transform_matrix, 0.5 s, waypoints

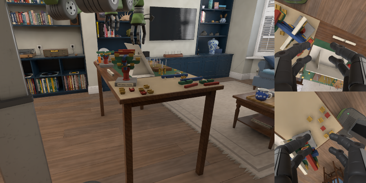R 526 125 1120, 0 0 -100, -88 -48 0, 41, tips 18 -28 146, 18 28 146, -18 28 147, -18 -28 146. L 556 459 1200, 1 0 -100, -2 100 0, 43, tips 18 29 146, 18 -30 146, -18 -29 147, -18 29 146. Base. Camera -101 -631 1158, 59 73 -33, 77 -63 -1
right matrix: 0.483 -0.876 -0.003 0.526 -0.876 -0.483 0.002 0.125 -0.003 0.002 -1.000 1.120; gripper: 0.041; thumb: 0.018 -0.028 0.146; index: 0.018 0.028 0.146; middle: -0.018 0.028 0.147; ring: -0.018 -0.028 0.146
left matrix: -1.000 -0.016 0.007 0.556 -0.016 1.000 -0.002 0.459 -0.007 -0.002 -1.000 1.200; gripper: 0.043; thumb: 0.018 0.029 0.146; index: 0.018 -0.030 0.146; middle: -0.018 -0.029 0.147; ring: -0.018 0.029 0.146
base: 0.000 0.000 0.000

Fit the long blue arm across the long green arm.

right matrix: 0.483 -0.876 -0.003 0.526 -0.876 -0.483 0.002 0.125 -0.004 0.002 -1.000 1.120; gripper: 0.040; middle: -0.018 0.028 0.146
left matrix: -1.000 -0.016 0.006 0.557 -0.016 1.000 -0.001 0.459 -0.006 -0.001 -1.000 1.200; thumb: 0.018 0.030 0.146; middle: -0.018 -0.029 0.146
base: 0.095 -0.126 0.216
